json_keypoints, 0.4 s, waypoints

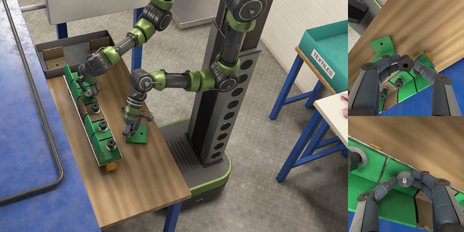R 541 -73 933, -1 1 -100, -53 85 1, 28, tips 0 -26 145, 12 19 146, -12 20 146. L 463 237 1017, 0 0 -100, 74 67 0, 25, tips 0 22 145, 12 -19 146, -12 -20 146. Base. Camera 872 1172 2438, -33 -52 -79, -91 41 11
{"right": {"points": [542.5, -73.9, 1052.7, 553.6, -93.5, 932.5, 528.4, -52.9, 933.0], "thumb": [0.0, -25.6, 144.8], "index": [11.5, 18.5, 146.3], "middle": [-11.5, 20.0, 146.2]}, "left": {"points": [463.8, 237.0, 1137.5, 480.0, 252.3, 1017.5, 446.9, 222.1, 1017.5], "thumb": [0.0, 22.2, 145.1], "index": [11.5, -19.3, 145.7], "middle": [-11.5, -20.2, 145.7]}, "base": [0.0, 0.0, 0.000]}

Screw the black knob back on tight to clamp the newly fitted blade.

{"right": {"points": [542.3, -74.3, 1050.6, 549.6, -87.6, 930.4, 532.1, -59.4, 930.8], "thumb": [0.0, -24.6, 144.8], "index": [11.5, 17.5, 146.3], "middle": [-11.5, 19.0, 146.2]}, "left": {"points": [464.0, 236.9, 1138.0, 475.0, 247.4, 1017.9, 452.4, 226.8, 1018.0], "thumb": [0.0, 0.2, 137.1], "index": [11.5, -0.4, 138.4], "middle": [-11.5, -2.1, 138.7]}, "base": [-0.5, 0.2, -0.001]}
